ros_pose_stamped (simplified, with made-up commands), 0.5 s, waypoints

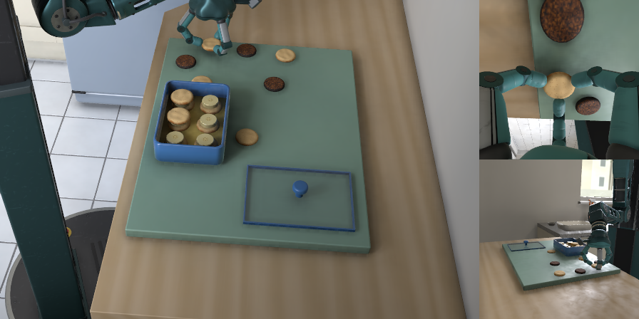R 329 61 935, 0 0 -100, -76 -65 0, 38, tips 0 -27 136, 23 13 136, -23 14 136. Base. Camera -48 -1098 1829, 26 65 -72, 94 -33 4
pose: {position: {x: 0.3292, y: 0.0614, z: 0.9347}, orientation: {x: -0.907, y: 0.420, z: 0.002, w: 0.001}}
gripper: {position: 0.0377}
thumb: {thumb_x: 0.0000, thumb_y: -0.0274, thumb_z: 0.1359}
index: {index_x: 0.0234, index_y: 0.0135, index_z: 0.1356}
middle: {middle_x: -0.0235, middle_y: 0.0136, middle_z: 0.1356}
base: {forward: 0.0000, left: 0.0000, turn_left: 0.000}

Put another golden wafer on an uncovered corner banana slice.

pose: {position: {x: 0.2768, y: -0.0985, z: 0.9889}, orientation: {x: -0.860, y: 0.507, z: -0.015, w: 0.051}}
gripper: {position: 0.0227}
thumb: {thumb_x: 0.0000, thumb_y: -0.0247, thumb_z: 0.1349}
index: {index_x: 0.0203, index_y: 0.0120, index_z: 0.1336}
middle: {middle_x: -0.0196, middle_y: 0.0112, middle_z: 0.1339}
